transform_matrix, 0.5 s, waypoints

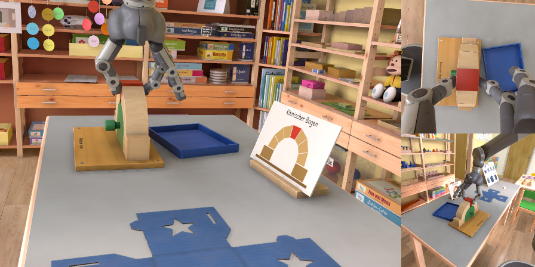R 557 153 883, -6 31 -95, 98 19 0, 38, tips 0 -34 175, 30 95 176, 0 28 177, -30 99 175. Base. Camera 596 -748 1041, 12 95 -28, 99 -11 7
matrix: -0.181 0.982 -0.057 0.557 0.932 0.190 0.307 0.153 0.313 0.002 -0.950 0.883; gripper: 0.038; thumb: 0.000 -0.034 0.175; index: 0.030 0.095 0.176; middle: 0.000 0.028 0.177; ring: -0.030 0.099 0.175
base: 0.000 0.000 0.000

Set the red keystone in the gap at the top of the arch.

matrix: -0.181 0.982 -0.057 0.557 0.933 0.190 0.306 0.153 0.312 0.002 -0.950 0.878; gripper: 0.037; thumb: 0.000 -0.035 0.175
base: 0.000 0.000 -0.001
